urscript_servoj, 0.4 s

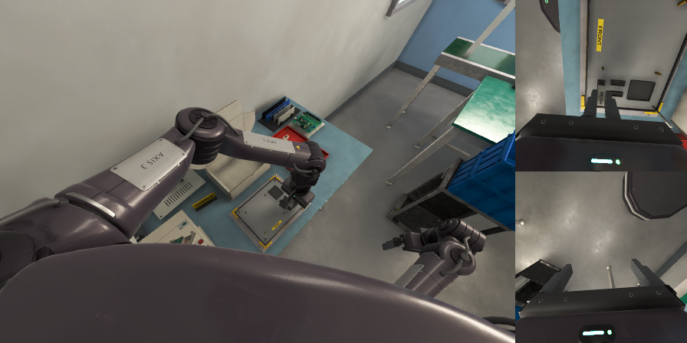R joints -4 -6 48 103 -11 -96 -37, 317 -468 48, 0 0 -100, 0 100 0, 110. L joints 75 -6 -112 67 -65 -6 129, 426 -78 51, 0 0 -100, 59 81 0, 12. Torso joints 841. Base. Head 10 58. Camera 123 9 737, 52 9 -85, 17 -99 0
servoj([-0.0635, -0.1017, 0.8364, 1.7922, -0.1993, -1.6747, -0.6427]) # right
rq_move(0) # right
servoj([1.3081, -0.1109, -1.9635, 1.1635, -1.1360, -0.1036, 2.2437]) # left
rq_move(226) # left
set_torso([0.841])
set_base([0.000, 0.000, 0.0000])
set_head([0.1730, 1.0110])

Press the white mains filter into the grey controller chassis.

servoj([-0.0626, -0.1013, 0.8374, 1.7911, -0.1995, -1.6746, -0.6434]) # right
servoj([1.2982, -0.1146, -1.9689, 1.1526, -1.1273, -0.1079, 2.2373]) # left
rq_move(255) # left
set_base([0.000, 0.000, -0.0002])
set_head([0.1715, 1.0109])
